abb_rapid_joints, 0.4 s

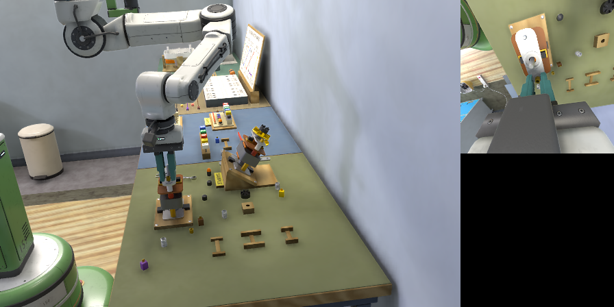R joints 1 93 108 118 -84 -73 155, 526 -303 137, 0 0 -100, 100 -7 0, 16. Torso joints 434. Base. Camera 605 -1280 608, 8 91 -40, 99 -11 -6
MoveAbsJ [0.9,92.7,107.7,117.5,-83.9,-73.2,155.0], vmax, fine, tool0;
g_MoveTo 16.0;
Set_torso [433.8];
Set_base [0.0,0.0,0.0];

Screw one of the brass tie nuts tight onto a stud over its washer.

MoveAbsJ [0.6,91.7,107.1,117.4,-83.3,-74.2,138.2], vmax, fine, tool0;
Set_base [0.0,0.1,0.0];
